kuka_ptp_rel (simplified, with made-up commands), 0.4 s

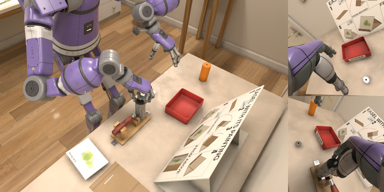R joints 56 34 -34 117 49 -82 5, 473 -87 134, 0 0 -100, 72 70 0, 26, tips 16 25 124, 24 65 125, 6 66 125, -10 40 60. L joints 121 39 -107 136 54 -97 122, 416 115 184, 0 0 -100, -92 -40 0, 96, tips 15 12 123, 23 -106 124, 6 -103 126, -10 -40 66. Torso joints 452. Base. Camera 887 -520 803, -46 50 -74, 72 69 2

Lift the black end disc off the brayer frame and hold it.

R: GRIP(10.6)
R: SET_ring({ring_x 0.0, ring_y 1.3, ring_z -2.5})
L: GRIP(81.9)
L: SET_thumb({thumb_x -0.1, thumb_y -11.5, thumb_z 0.8})
L: SET_index({index_x 0.3, index_y 12.7, index_z 0.9})
L: SET_middle({middle_x -0.2, middle_y 12.2, middle_z 0.1})
